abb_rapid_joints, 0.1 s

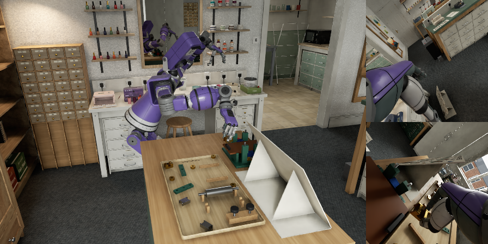R joints 127 82 -87 95 51 -101 59, 442 -573 1004, -28 -14 -95, 50 -87 -2, 9, tips 16 31 124, 16 64 125, 7 45 63, -10 43 56. L joints 147 78 -64 112 85 -114 47, 402 380 1205, 0 0 -100, -94 -34 0, 96, tips 15 12 123, 21 -106 124, 4 -106 125, -13 -107 122. Torso joints 374. Base. Camera 375 -1795 1580, -11 92 -37, 99 11 -2
T_ROB_R: MoveAbsJ [127.3,81.8,-86.9,94.7,51.3,-101.2,59.2], vmax, fine, tool0;
T_ROB_R: g_MoveTo 8.9;
T_ROB_R: Set_thumb [15.8,30.5,123.8];
T_ROB_R: Set_index [15.5,63.6,125.2];
T_ROB_R: Set_middle [6.9,45.3,63.1];
T_ROB_R: Set_ring [-10.0,42.8,55.5];
T_ROB_L: MoveAbsJ [147.3,77.6,-63.8,112.1,84.6,-113.8,47.3], vmax, fine, tool0;
T_ROB_L: g_MoveTo 96.0;
T_ROB_L: Set_thumb [15.1,12.0,123.1];
T_ROB_L: Set_index [21.1,-105.7,124.2];
T_ROB_L: Set_middle [4.0,-106.2,125.3];
T_ROB_L: Set_ring [-12.5,-106.9,121.6];
Set_torso [373.5];
Set_base [0.0,0.0,0.0];

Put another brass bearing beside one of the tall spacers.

T_ROB_R: MoveAbsJ [132.5,71.3,-91.3,80.9,51.0,-102.2,60.4], vmax, fine, tool0;
T_ROB_R: g_MoveTo 0.0;
T_ROB_R: Set_thumb [21.1,70.7,103.7];
T_ROB_R: Set_index [23.4,23.2,102.2];
T_ROB_R: Set_middle [6.8,45.4,63.1];
T_ROB_L: MoveAbsJ [148.2,77.6,-64.7,111.9,84.8,-113.7,47.2], vmax, fine, tool0;
Set_base [-0.2,0.0,0.0];
